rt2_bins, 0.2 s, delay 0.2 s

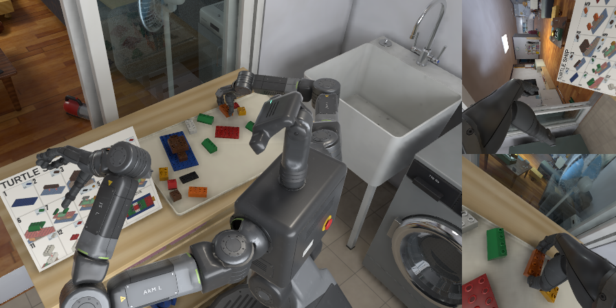R 561 -469 29, 0 0 -100, 92 -38 0, 59, tips 15 12 124, 24 85 125, 6 86 125, -10 40 63, -21 39 57. L 425 370 412, 37 69 -62, -92 36 -15, 96, tips 15 12 123, 21 -106 124, 4 -106 125, -13 -107 122, -28 -104 102. Base. Camera -268 670 1201, 40 -57 -72, -80 -60 4

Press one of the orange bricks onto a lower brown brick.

0 131 142 143 128 128 147 139 128 128 128 128 129 129 128 128 128 128 129 126 127 128 127 128 128 128 128 128 128 0 128 128 128 128 128 128 128 128 128 128 128 128 128 128 128 128 128 128
